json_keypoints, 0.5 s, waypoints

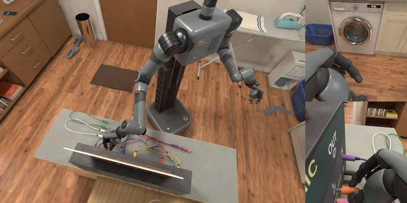R 253 -718 111, 35 -38 -86, -85 -52 -12, 0, tips 16 36 123, 24 58 124, 6 45 63, -14 43 56. L 482 239 167, 48 -30 -83, -35 -93 14, 12, tips 17 -27 123, 25 -66 125, 6 -44 75, -13 -40 67. Base. Camera 594 -684 1076, -43 31 -85, 52 85 5
{"right": {"points": [210.4, -673.1, 214.3, 261.1, -713.0, 112.6, 244.2, -723.3, 110.2], "thumb": [15.8, 35.6, 122.8], "index": [24.5, 58.1, 124.4], "middle": [5.6, 45.0, 63.5], "ring": [-13.6, 43.1, 56.5]}, "left": {"points": [424.7, 275.9, 266.0, 476.4, 224.7, 169.2, 487.4, 254.3, 164.7], "thumb": [17.2, -26.6, 123.2], "index": [25.2, -66.1, 124.6], "middle": [5.6, -43.8, 74.6], "ring": [-13.1, -40.2, 66.8]}, "base": [0.0, 0.0, 0.000]}

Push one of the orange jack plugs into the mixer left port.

{"right": {"points": [205.7, -668.7, 211.9, 258.9, -708.8, 111.4, 239.1, -719.9, 108.0], "thumb": [15.3, 33.0, 122.9], "index": [24.6, 60.3, 124.8], "middle": [5.6, 44.9, 64.2], "ring": [-13.5, 43.2, 56.4]}, "left": {"points": [425.1, 275.8, 265.9, 476.7, 224.6, 169.1, 487.8, 254.2, 164.6], "thumb": [16.7, -26.0, 123.1], "index": [25.3, -66.0, 124.6], "middle": [5.6, -43.7, 73.9], "ring": [-13.3, -39.8, 66.6]}}
